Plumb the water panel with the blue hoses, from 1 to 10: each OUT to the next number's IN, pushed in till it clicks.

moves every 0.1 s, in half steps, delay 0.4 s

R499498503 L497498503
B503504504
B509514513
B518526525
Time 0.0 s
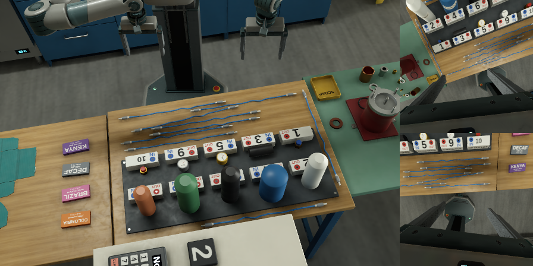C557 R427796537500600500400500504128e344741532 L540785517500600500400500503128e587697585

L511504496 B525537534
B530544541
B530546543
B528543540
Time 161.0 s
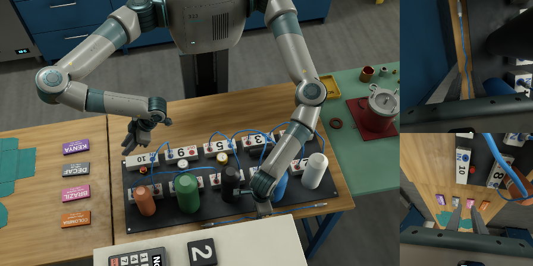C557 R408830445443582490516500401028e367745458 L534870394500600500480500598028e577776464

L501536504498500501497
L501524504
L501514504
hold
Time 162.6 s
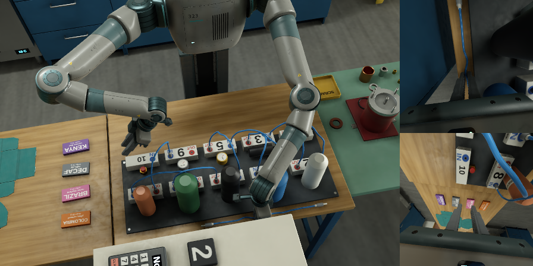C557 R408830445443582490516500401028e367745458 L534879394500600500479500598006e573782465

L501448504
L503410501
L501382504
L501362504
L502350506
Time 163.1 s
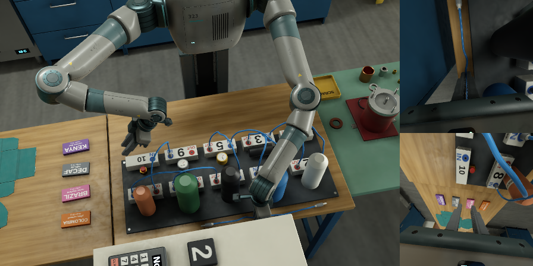C557 R408830445443582490516500401028e367745458 L534878394500600500479500598006e573782465

L502346506e525416492
L502346506e522416495
L500346506e513414496
L501346508e510416499
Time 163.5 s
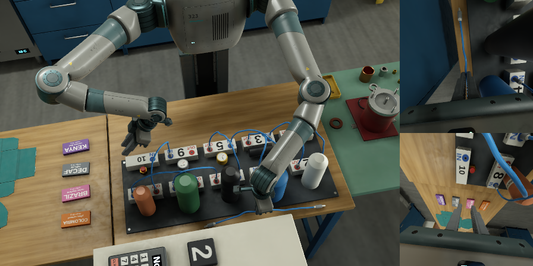C557 R408830445443582490516500401028e367745458 L534860394500600500479500598006e579773464

L501344508e504416501
L499346511e501418502
L499346511e497416505
L500346513
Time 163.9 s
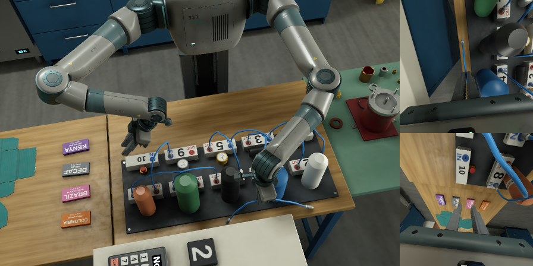C557 R408830445443582490516500401028e367745459 L534836395500600500479500598006e584760463

L500346515
L500346515
L500348519
L499346521e480418511
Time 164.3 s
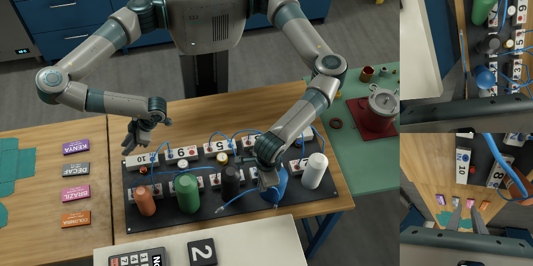C557 R408830445443582490516500401028e367745459 L534812396500600500479500598006e586746464

L497348524e476416512
L497348528e475416514
L496354535e476420518
L495362542e479410526
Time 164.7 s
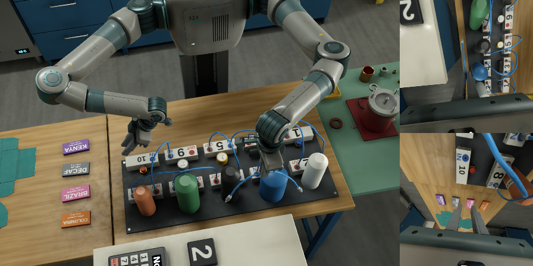C557 R408830445443582490516500401028e367746459 L533787398500600500479500598006e585733465

L494380546e486418528
L493402551e493424532
L493434551e503444528
L496460545e507460523
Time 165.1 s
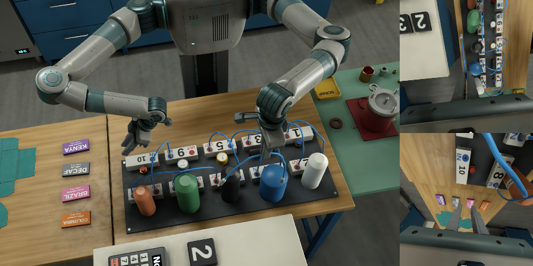C557 R408830445443582490516500401028e367745459 L533764402500600500479500598006e583719468

L500480532e507478515
hold
L501496508
hold
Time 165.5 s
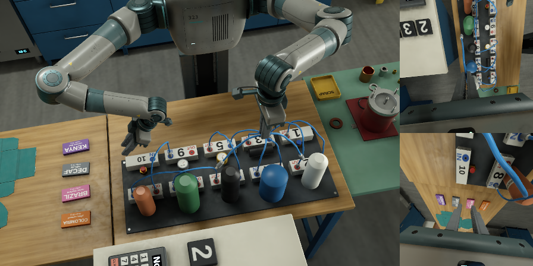C557 R408830445443582490516500401028e367745459 L531749409500600500479500598006e582706473

hold
hold
hold
L502498506
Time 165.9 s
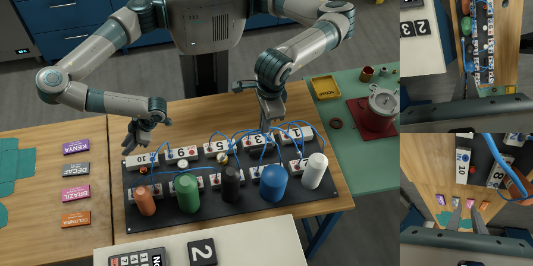C557 R408830445443582490516500401028e367745459 L531748412500600500479500598006e584703475

hold
hold
hold
hold
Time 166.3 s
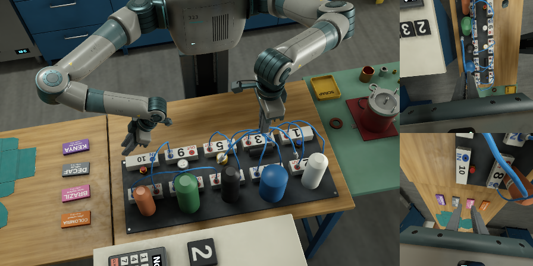C557 R408830445443582490516500401028e367745459 L531748412500600500479500598006e583703475

hold
hold
hold
hold
